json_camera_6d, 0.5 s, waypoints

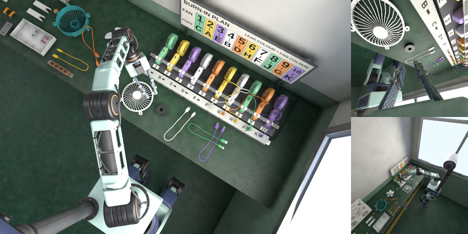R -118 -118 1122, 32 70 64, 88 -47 8, 30. Base. Camera 1232, -1 -20 -98
{"arm": {"position": [-0.118, -0.118, 1.122], "rotation": [-0.353, -0.539, 0.764, 0.880, -0.468, 0.076], "gripper": 0.030}, "base": [0.000, 0.000, 0.000]}

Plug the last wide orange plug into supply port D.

{"arm": {"position": [-0.140, -0.116, 1.131], "rotation": [-0.468, -0.371, 0.802, 0.731, -0.672, 0.116], "gripper": 0.030}, "base": [0.000, 0.000, 0.000]}
